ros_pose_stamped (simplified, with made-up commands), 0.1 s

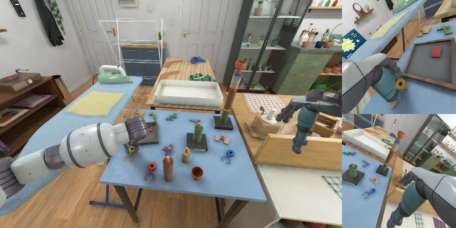R 647 -248 1069, 0 0 -100, 100 0 0, 119, tips 21 -14 152, 30 130 154, 6 130 155. L 612 377 789, -1 0 -100, -35 -94 0, 44, tips 21 -26 153, 33 -91 154, 9 -91 155. Head 18 38. Camera 224 26 1389, 75 24 -61, 31 -95 0
right_pose: {position: {x: 0.6474, y: -0.2484, z: 1.0694}, orientation: {x: 0.707, y: 0.707, z: 0.000, w: 0.000}}
right_gripper: {position: 0.1190}
right_thumb: {thumb_x: 0.0213, thumb_y: -0.0136, thumb_z: 0.1519}
right_index: {index_x: 0.0300, index_y: 0.1296, index_z: 0.1536}
right_middle: {middle_x: 0.0057, middle_y: 0.1302, middle_z: 0.1545}
left_pose: {position: {x: 0.6119, y: 0.3770, z: 0.7894}, orientation: {x: -0.984, y: 0.176, z: 0.005, w: 0.001}}
left_gripper: {position: 0.0444}
left_thumb: {thumb_x: 0.0213, thumb_y: -0.0261, thumb_z: 0.1533}
left_index: {index_x: 0.0334, index_y: -0.0911, index_z: 0.1544}
left_middle: {middle_x: 0.0091, middle_y: -0.0906, middle_z: 0.1546}
head: {pan: 0.311, tilt: 0.659}

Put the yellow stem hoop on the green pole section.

right_pose: {position: {x: 0.6473, y: -0.2484, z: 1.0695}, orientation: {x: 0.707, y: 0.707, z: 0.000, w: 0.000}}
left_pose: {position: {x: 0.6121, y: 0.3773, z: 0.7775}, orientation: {x: -0.984, y: 0.176, z: 0.004, w: 0.001}}
left_gripper: {position: 0.0417}
left_thumb: {thumb_x: 0.0213, thumb_y: -0.0287, thumb_z: 0.1533}
left_index: {index_x: 0.0334, index_y: -0.0909, index_z: 0.1544}
left_middle: {middle_x: 0.0091, middle_y: -0.0876, middle_z: 0.1546}
